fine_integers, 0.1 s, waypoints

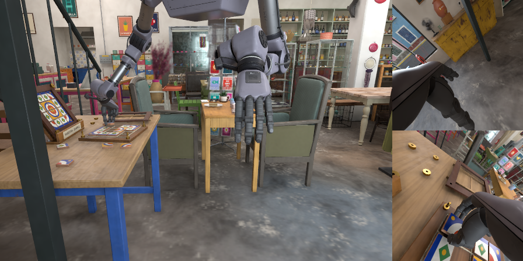R 15 -677 827, 8 5 -100, -85 -51 -10, 43, tips 15 17 125, 23 75 125, 5 75 125, -12 42 56, -28 39 51. L 280 320 1005, 0 0 -100, -86 -50 0, 96, tips 15 12 123, 26 -105 124, 5 -106 125, -16 -106 122, -40 -102 103. Base. Camera 783 589 1162, -75 -61 -27, -63 78 -1
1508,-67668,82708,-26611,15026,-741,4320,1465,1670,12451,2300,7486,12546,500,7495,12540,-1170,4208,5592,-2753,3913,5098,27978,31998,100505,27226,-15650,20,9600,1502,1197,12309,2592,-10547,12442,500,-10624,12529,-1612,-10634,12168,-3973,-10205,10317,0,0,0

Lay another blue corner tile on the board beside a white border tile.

1508,-67668,82108,-26623,15024,-740,2941,1515,2020,12401,2300,7236,12496,500,7245,12490,-1157,4211,5584,-2730,3920,5091,28070,32033,100434,27225,-15792,50,9600,1500,1196,12309,2592,-10541,12444,500,-10618,12530,-1612,-10633,12168,-3972,-10201,10319,21,-4,1
